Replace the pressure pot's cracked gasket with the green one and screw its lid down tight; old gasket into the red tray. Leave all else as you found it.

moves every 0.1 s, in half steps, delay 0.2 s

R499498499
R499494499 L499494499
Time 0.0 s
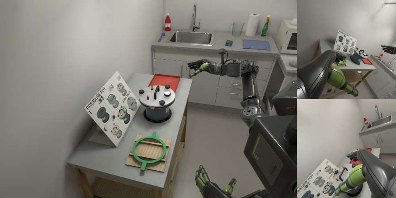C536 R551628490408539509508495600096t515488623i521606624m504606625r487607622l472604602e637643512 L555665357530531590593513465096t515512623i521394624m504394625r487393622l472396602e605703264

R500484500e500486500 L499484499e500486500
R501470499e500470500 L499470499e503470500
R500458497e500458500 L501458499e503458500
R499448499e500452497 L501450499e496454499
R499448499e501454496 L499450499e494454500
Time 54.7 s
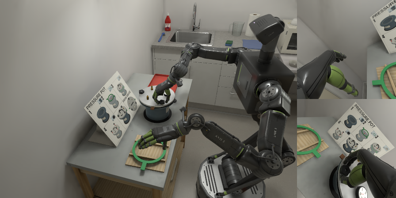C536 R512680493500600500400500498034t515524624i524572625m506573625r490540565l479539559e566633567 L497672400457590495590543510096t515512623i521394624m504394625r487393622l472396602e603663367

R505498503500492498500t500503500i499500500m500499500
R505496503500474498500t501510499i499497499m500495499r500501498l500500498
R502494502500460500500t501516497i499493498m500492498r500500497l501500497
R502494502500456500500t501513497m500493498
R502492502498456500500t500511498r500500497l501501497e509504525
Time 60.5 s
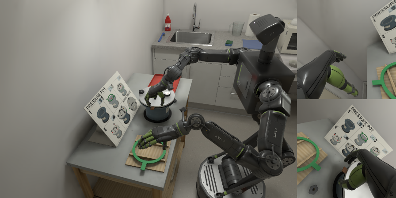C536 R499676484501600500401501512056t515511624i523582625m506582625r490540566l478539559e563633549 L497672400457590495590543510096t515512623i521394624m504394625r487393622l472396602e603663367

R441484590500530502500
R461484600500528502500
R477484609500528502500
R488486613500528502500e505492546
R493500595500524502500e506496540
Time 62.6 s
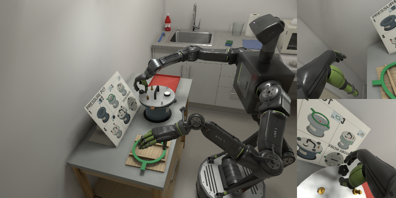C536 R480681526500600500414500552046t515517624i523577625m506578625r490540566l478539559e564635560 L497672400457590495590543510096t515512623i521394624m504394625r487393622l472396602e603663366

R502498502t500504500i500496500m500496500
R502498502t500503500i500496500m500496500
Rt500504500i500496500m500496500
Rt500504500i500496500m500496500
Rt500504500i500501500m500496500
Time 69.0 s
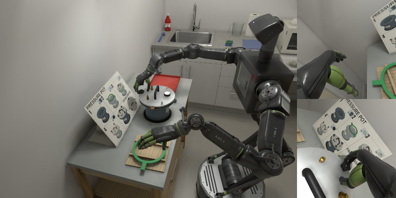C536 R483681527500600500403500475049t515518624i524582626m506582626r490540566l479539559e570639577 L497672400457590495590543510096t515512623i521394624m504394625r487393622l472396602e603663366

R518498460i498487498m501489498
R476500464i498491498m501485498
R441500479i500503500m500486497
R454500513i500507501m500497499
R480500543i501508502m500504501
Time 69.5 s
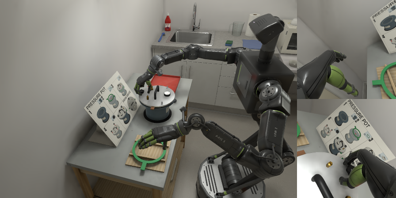C536 R482681520500600500403500474039t515518624i523568624m507575625r490540566l479539559e568639572 L498671400457590495589544510096t515512623i521394624m504394625r487393622l472396602e603662366

R486500560t499500500
R490498563t493503499i500502500m500504501
R525498552t490509499m500502500e518498551
R563498528t494509499e535496581
R556498493t499502500
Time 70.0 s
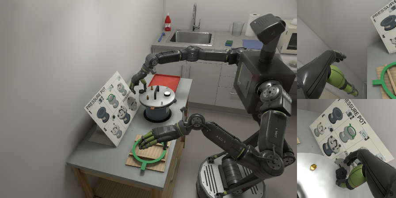C536 R475681529500600500403500474049t518511625i524576626m507575625r490540566l479539559e567640569 L498671400457590495589544510096t515512623i521394624m504394625r487393622l472396602e603663366

R529494460t501500500
R522496438i501494500
R525496434t502499500i501489500
R493498444i501487499
R449498468i500495500m501489499
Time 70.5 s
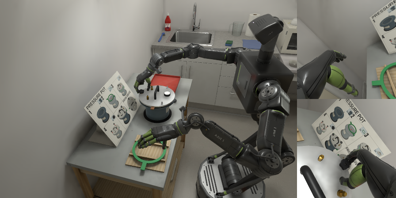C536 R483681527499600500403499476051t514518624i523585625m505582626r490540566l479539559e570639578 L497672401457590495590543510096t515512623i521394624m504394625r487393622l472396602e603663366

R447498502i500501500
R475500538m500499500
R485500558
R484500562t495501500
R511500557t490507500m500501500e511498536
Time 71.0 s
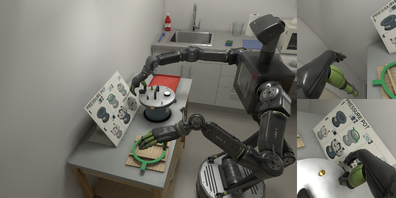C536 R476681522501600500403501474046t522514624i523576625m507575625r490540566l479539559e566640567 L497672399457590495590543510096t515512623i521394624m504394625r487393622l472396602e603663366

R554498536t491511500e532496579
R562498504t498504500
R538496468t501500500
R523494442
R527496433i502491500
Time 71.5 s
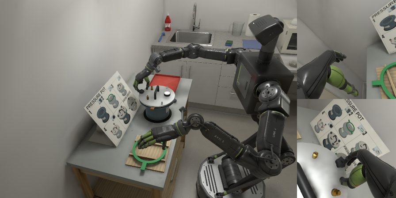C536 R483681532499600500403500475046t513518624i522582626m507576625r490540566l479539559e571639579 L497672401457590495590543510096t515512623i521394624m504394625r487393622l472396602e602664366

R505496442i501487500
R459496459i501491499m501488498
R443496491i500499500m500492499
R465500527i500502500m500498500
R484502552m500501500
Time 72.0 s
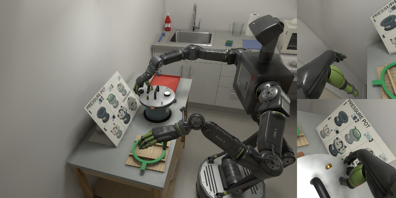C536 R479681519500600500403500474042t515517624i524573625m507576625r490540566l479539559e566639566 L498671399457590495589544510096t515512623i521394624m504394625r487393622l472396602e603664366

R484500562
R502500559t491505499
R541500543t491512499e523498565
R564500524t497505500e534496577
R545496511t501501500
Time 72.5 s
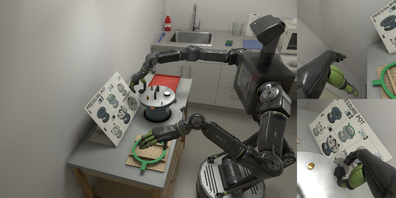C536 R476681529500600500403500474047t516513625i524576625m507576625r490540566l479539559e567640570 L498671400457590495589543510096t515512623i521394624m504394625r487393622l472396602e602664367

R520498500
Rt502499500
Ri501494499
R505498487i501493499
R507496464i501492499
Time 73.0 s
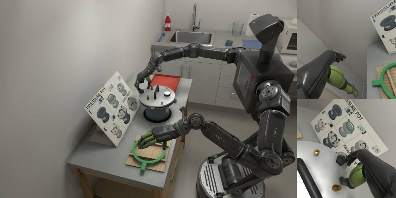C536 R483681533500600500403500475046t515518624i523581626m507576625r490540566l479539559e572639581 L497672400457590495590543510096t515512623i521394624m504394625r487393622l472396602e603663366

R511496443
R525496430i502490499
R518498435i502485499
R474498452i500486499m501491499
R441496481i500499500m500490499
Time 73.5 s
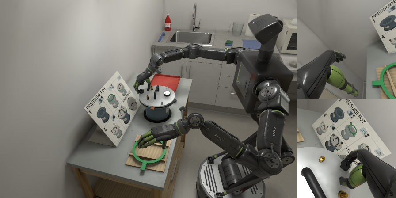C536 R484681526500600500403500476051t515517624i524582625m505585626r490540566l479539559e570639577 L497672401457590495590543510096t515512623i521394624m504394625r487393622l472396602e603663366

R457500519i500505501m500498500
R481502549
R486500560t499500500
R492500561t492503500m500501500
R528500549t490510499i500501500e519500553
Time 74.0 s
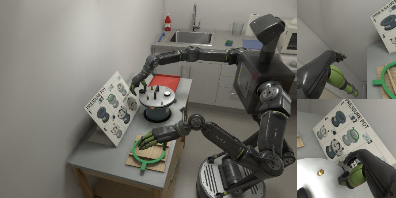C536 R476681522501600500403501474045t522515624i524575625m506575625r490540566l479539559e566640567 L497672399457590495590543510096t515512623i521394624m504394625r487393622l472396602e603663366

R564498524e532496579
R555496491t500502500
R529496460t501499500
R522496438i501493500
R520498439t501499500i501487499
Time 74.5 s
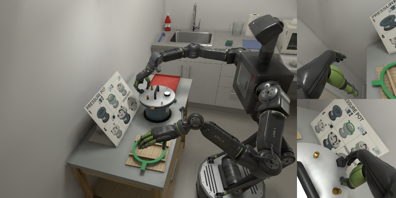C536 R483681532499600500403499475046t513518624i523583626m506576625r490540566l479539559e571640580 L497672401457590495590543510096t515512623i521394624m504394625r487393622l472396602e603664367

R486498452i499488499m501492499
R444498477i499498500m500490499
R449498508i500502501m500497500
R475500540m500500501
R487498556m500501500
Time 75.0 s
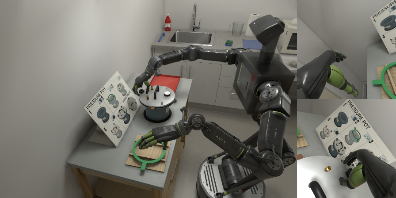C536 R479681519500600500403500474043t515517624i524573625m506576625r490540566l479539559e566639568 L498671400457590495589544510096t515512623i521394624m504394625r487393622l472396602e603663366

R486498560t496504500m500501500
R516498548t495510500e514496540
R561500529t498507500
R561498500t500502500
R534498467t501500500
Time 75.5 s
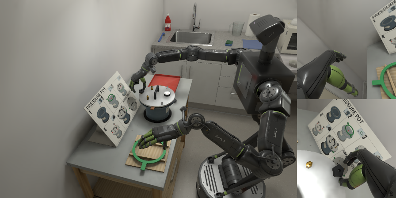C536 R476681531500600500403500474045t515516624i524576626m506576625r490540566l479539559e568640571 L497671400457590495590543510096t515512623i521394624m504394625r487393622l472396602e603663367

R521496443t501499500i500495499
R527498440i500488499
R510498467i499488499m501494499
R475498515i500496500m500489499
R466500531i500501500m499491498
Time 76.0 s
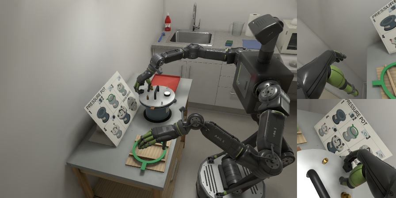C536 R485681523500600500403500475049t515518624i524578625m506585626r490540566l479539559e570639577 L497672400457590495590543510096t515512623i521394624m504394625r487393622l472396602e603663366

R483502518m499493498
Rm500499500
Rm500502501
Rm500503501
hold
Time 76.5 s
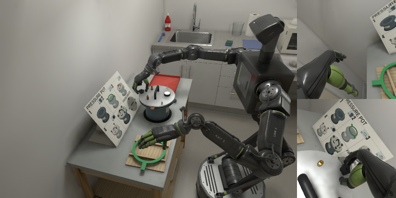C536 R480681526500600500403500474042t515518624i524576625m506573625r490540566l479539559e568640573 L497672400457590495590543510096t515512623i521394624m504394625r487393622l472396602e603663366

hold
R500496502
hold
hold
hold
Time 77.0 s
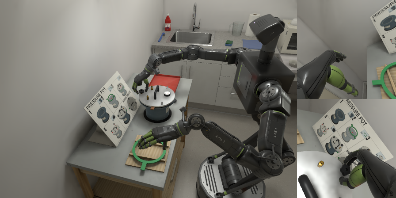C536 R480681525500600500403500474043t515518624i524576625m506576625r490540566l479539559e568640573 L497672400457590495590543510096t515512623i521394624m504394625r487393622l472396602e603663366

R503496504500530500500t500509500i500492500m500492500
R503496505500560500500t500503500i500499500m500499500
R502496502500568502500t501508499i500497500m500497499r500500499l500500499e490482469
R502496500500564502500t500504500i500496500m500495500r499500500l501500500
R502496502500540500500t500501500i500496500m500495500r499500500
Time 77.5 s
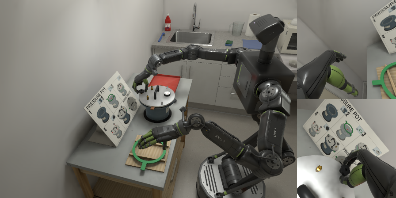C536 R480680526501600500400501496034t515523624i524572625m506571625r490540566l479539559e567638571 L497672400457590495590543510096t515512623i521394624m504394625r487393622l472396602e603663366

R502496502500512500500t500499500i500496500r500500501l500500501
R503496504500484500500t501504499i500499500m500499499
R503494504500464500500t501511498i500497499m500496498r500500498l500500498
R503492504500456500500t501518496i499494499m500493498r500500497
R502492502500456500500t501519495i499492498l501501497
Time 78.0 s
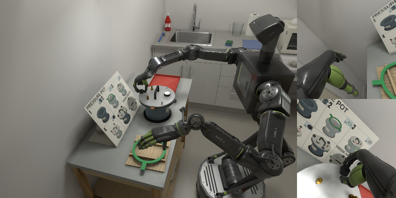C536 R480680525500600500402500518032t515522624i524569625m506569625r490540566l478539560e566637569 L497672400457590495590543510096t515512623i521394624m504394625r487393622l472396602e603663366

R502492500500456500500i499491498m500493498r500500497l501501497
R502490500498460500500t499517496i499490498r500500497
R502490500498474502500t496517496l501500498e501498506
Rm500492498r500500497l500500498
hold
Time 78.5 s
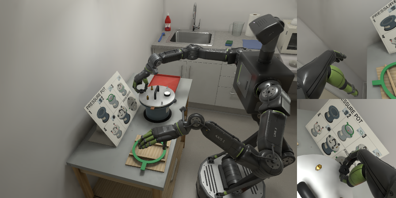C536 R480679526500600500402500482028t517525624i524569625m506568625r490540562l479540556e568639572 L497672400457590495590543510096t515512623i521394624m504394625r487393622l472396602e603663366

Rt502517495i499492498m500492497r500501497l500500498
hold
Rr500501498l500501498
R503500504
hold
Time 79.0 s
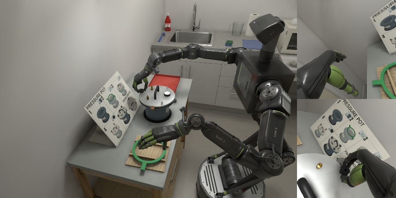C536 R480679525500600500403500477028t514525624i524569625m506568625r490541558l479540553e568638573 L497672400457590495590543510096t515512623i521394624m504394625r487393622l472396602e603663366

R505500503t501517496r500501499l500501499
hold
hold
Rr499501499
R503484504500498498500
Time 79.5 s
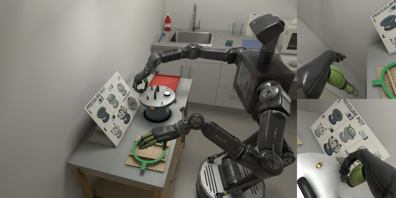C536 R480679526500600500403500478028t514525624i524569625m506568625r490542557l478541551e568638573 L497672400457590495590543510096t515512623i521394624m504394625r487393622l472396602e603663366

R501460506500496498500
R490472522500492500500
R477522549500486502500
R473562569500484500500
R477574578500482500500
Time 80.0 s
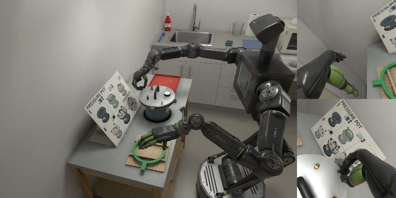C536 R479674527500600500403500474028t514525624i524569625m506569625r489542556l478542551e568636572 L497672400457590495590543510096t515512623i521394624m504394625r487393622l472396602e603663366

R499574578500480500500
R533570573500478500500
R560560565498480502500
R577554560498482502500e556536587
R580558555500482500500e558528576
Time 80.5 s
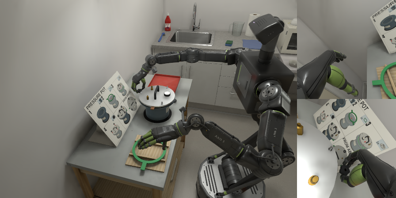C536 R476694547501600500410501457028t514525624i524569625m506569625r489542556l478542551e571648578 L497672400457590495590543510096t515512623i521394624m504394625r487393622l472396602e603663366

R575564548500480498500
R552568534500484498500
R526572515500490500500t502517496i498491498r500501500
R507560503500494500500
R502538500
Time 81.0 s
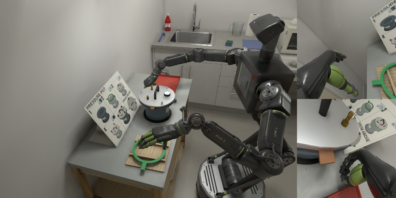C536 R495713561500600500419500442028t514525624i524569625m506569625r489542556l478542551e586659596 L498671400457590495590543510096t515512623i521394624m504394625r487393622l472396602e603663366

R502516500
R504506499
R504506499500500498500
hold
hold
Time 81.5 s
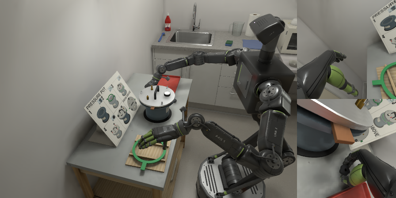C536 R495720561499600500420499440028t515525624i524569625m505568625r490543556l478542551e586661595 L498671400457590495590543510096t515512623i521394624m504394625r487393622l472396602e603663366

R504504499t501509498i499496499m501496499
R504502499t500501500i500501500m500500501
R504500501t500498500i500502500m500502500
Rt500496500i500504500m500504500
Rt500490500i500510500m500511500r500499502l500499501
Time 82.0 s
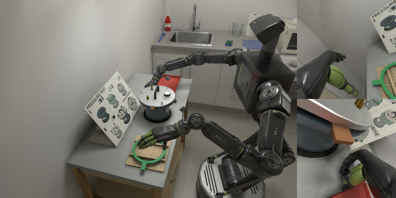C536 R495720561500600500420500440030t515524624i524569625m506569625r490543556l478542551e586661594 L497672400457590495590543510096t515512623i521394624m504394625r487393622l472396602e603663367

Rr500500504l501497503
Rm500506500r500499505l500499504
Rt500498500i500502500r500499503l501499503
R502496498m501500500r500497504l500501504
R501496496r500498504l501499504
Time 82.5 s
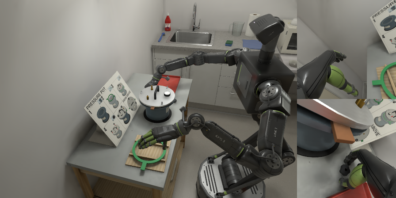C536 R495720561500600500420500440050t515514625i524579626m506580625r490542560l478539554e586661595 L497672400457590495590543510096t515512623i521394624m504394625r487393622l472396602e603663366

Rl501499504
Rr500500502
Rr500500502
hold
R502484502t501503500i499498500m500499500
R502458502500502502500t501508499i499496499m500496499r500501499l500501499
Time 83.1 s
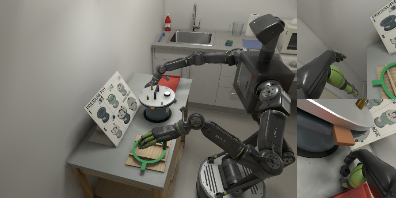C536 R495720561500600500420500440051t514514625i524580626m507580625r490540565l479539559e586661595 L497672400457590495590543510096t515512623i521394624m504394625r487393622l472396602e603663366

R502432502499508506500t500503500i500498500m500498500r500501500l500501500
R504412501496518513500t500508499i500495499m500495499r500501498l500501499e521462534
R506402501495526517500t500498500i500499500m500499500r500500501l500500501
R506400499496528519500
R507402493496530519500
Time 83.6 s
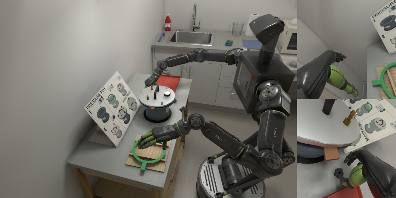C536 R495707561495600499416495446042t515519624i524577625m507577625r490541566l479540559e588656600 L497672400457590495590543510096t515512623i521394624m504394625r487393622l472396602e603663366

R511404482496532521500
R519414463496532521500
R527428442494532522500
R532442428495532524500
R536456417496532521500e468504474
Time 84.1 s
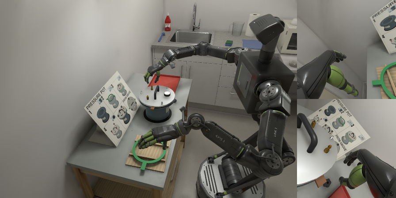C536 R497681557476597500407477473043t515517624i523576625m507576625r490540566l478539560e594648606 L497672400457590495590543510096t515512623i521394624m504394625r487393622l472396602e603663366

R539466412496530519500e455508460
R539468411496530519500e444512446
R539470411496530519500e438514433
R539470411496528519500e432508416
R529484423497524517500e440506416
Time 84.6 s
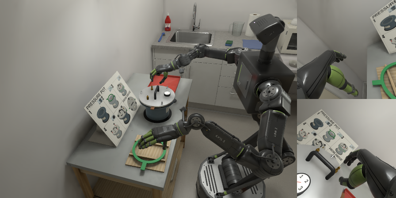C536 R506669535457590506410457502043t515517624i523576625m507576625r490540566l478539560e586650599 L497672400457590495590543510096t515512623i521394624m504394625r487393622l472396602e603663367

R510508449498518511500
R497518476499510506500
R497512496500504502500
hold
hold
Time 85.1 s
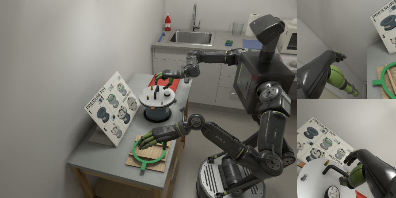C536 R511667517447584513419445520043t515517624i523576625m507576625r490540566l478539560e573653581 L497672400457590495590543510096t515512623i521394624m504394625r487393622l472396602e603663367

R502498500
R494506501t500505500i500496500m500496500
R481524508
R474538513500502500500m500496500
R476538513t500504500i500496500m500496500
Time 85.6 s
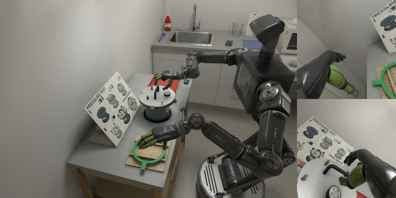C536 R509669518447584513419445520040t515519624i523574625m507574625r490540566l478539560e574654581 L498672400457590495590543510096t515512623i521394624m504394625r487393622l472396602e603663366

R483528507i500496500m500496500
R491516504t500503500m500496500
R498506502t500503500i500496500m500496500
R502500502t500503500i500496500m500496500
Rt500503500m500496500
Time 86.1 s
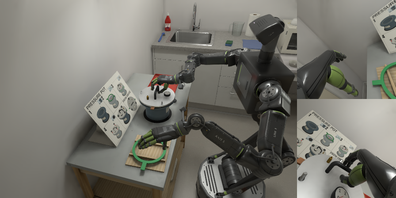C536 R504677520447584514419446521028t515524624i523568625m507568625r490540566l478539560e574658581 L497672400457590495590543510096t515512623i521394624m504394625r487393622l472396602e603663366

Rt499504500i500496500m500496500
Ri500496500m500496500
Rt500504500i500496500m500496500
Rt500504500i500496500m500496500
Rt500504500i500496500m500496500
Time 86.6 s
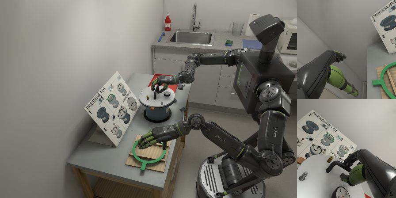C536 R504677520447584514419445521019t515529624i523563625m507562625r490540566l478539560e574658581 L497672400457590495590543510096t515512623i521394624m504394625r487393622l472396602e603663366

Rt500504500i500496500m500496500
Rt500504500i500496500m500496500
Rt500504500i500496500m500496500
Rt500504500i500496500m500495500
Rt500504500i500495500m500495500
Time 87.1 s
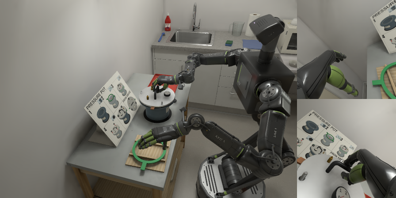C536 R504677520447584514419445521007t515535624i523557625m507556625r490540566l478539560e574658581 L497672400457590495590543510096t515512623i521394624m504394625r487393622l472396602e603663366

Rt500504500i501500500
Rt500504500i500500499
Rt500506498i499495498m499497499
R502498502t503525488i496485494m498488493r500500497l501500498
Rt506540475i494477489m498480487
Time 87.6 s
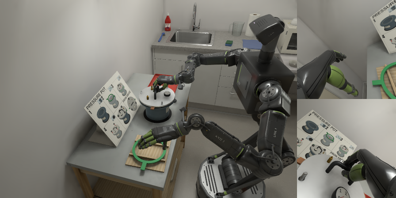C536 R504677520447584514419446521000t515539625i524555626m507551625r490540566l478539560e574658581 L497672400457590495590543510096t515512623i521394624m504394625r487393622l472396602e603663366

R502494502t507544468i493474486m497478484r500500497l501500497
R504474501t506543469r500500497l501500497
R504450501t506541470r500500497e494474501
R502428502t506541471m498484488r500500497l500500498e489460498
R506418501r500500497l500500498
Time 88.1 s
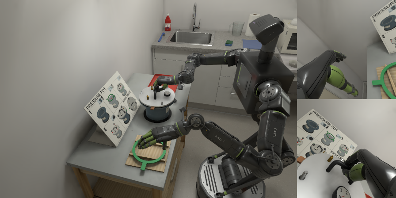C536 R504676520448584514418446521000t516544622i524551624m506544622r490540562l479539556e574656581 L497672400457590495590543510096t515512623i521394624m504394625r487393622l472396602e603663366

R506414501l500500498
R504408501r500501497l500501498
R502398502500500498500l500501498
R502388502r500501498e489440488 Le496500503
R504382501500500498500r500501498l500501498e491436487 Le496500503
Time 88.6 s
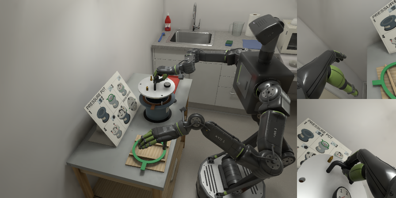C536 R504658520447584513419445521000t516544622i524551624m506544622r490540559l479540553e572648580 L497672400457590495590543510096t515512623i521394624m504394625r487393622l472396602e603663366

R505380503m498484488e493434485
R505380503500500498500r500501499l500501499e494436481
R502384508498500498500r499502499e499438484
R489404529498500498500e506454499
R475434556500500498500e511476516
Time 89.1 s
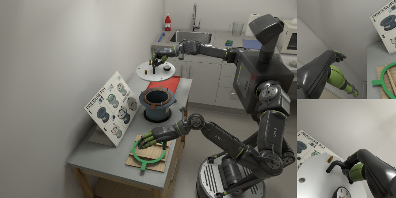C536 R503629520449585513417448521000t516544622i524551624m506544622r490542556l478541551e570632576 L497672400457590495590543510096t515512623i521394624m504394625r487393622l472396602e603663366

R464486577499500496500t505541471e518506537
R462530583e520532547
R463556581500500498500e522544549
R464556577i493476487e523544544
R466556572500500498500e522540536
